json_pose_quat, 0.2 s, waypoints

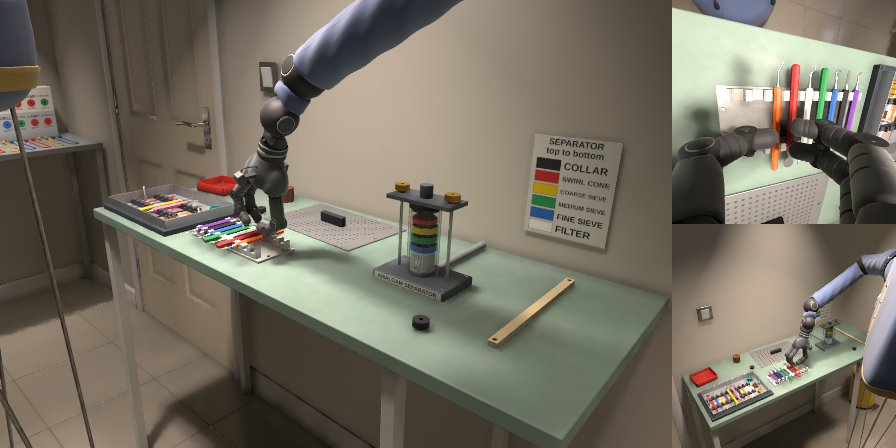R 558 -337 901, 21 29 -93, 56 75 36, 12, tips 0 -18 159, 15 16 160, -15 17 160. Base. Camera -481 -652 1267, 94 12 -32, 13 -99 0
{"arm": {"position": [0.558, -0.337, 0.901], "rotation": [0.055, 0.310, 0.933, 0.174], "gripper": 0.012, "thumb": [0.000, -0.018, 0.159], "index": [0.015, 0.016, 0.160], "middle": [-0.015, 0.017, 0.160]}, "base": [0.000, 0.000, 0.000]}

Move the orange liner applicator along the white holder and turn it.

{"arm": {"position": [0.557, -0.337, 0.901], "rotation": [0.057, 0.310, 0.933, 0.173], "index": [0.015, 0.017, 0.160]}}
